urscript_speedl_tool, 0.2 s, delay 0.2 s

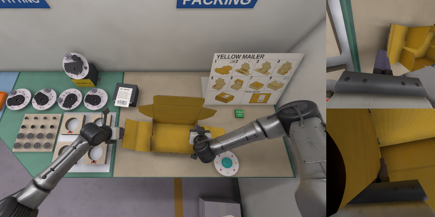R 173 768 186, 3 72 69, -100 -1 5, 2. L -207 755 169, 40 88 24, 91 -38 -13, 0. Base. Head -11 69. Camera 834, 0 93 36, 100 0 0

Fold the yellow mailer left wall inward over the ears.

speedl(in_tool([0.000, 0.000, 0.000, 0.00, 0.00, 0.00]), a=5) # right
rq_move(255) # right
speedl(in_tool([0.020, 0.153, -0.024, 0.50, -0.03, 0.03]), a=5) # left
rq_move(254) # left
set_base([0.000, 0.000, 0.00])
set_head([0.00, 0.00])
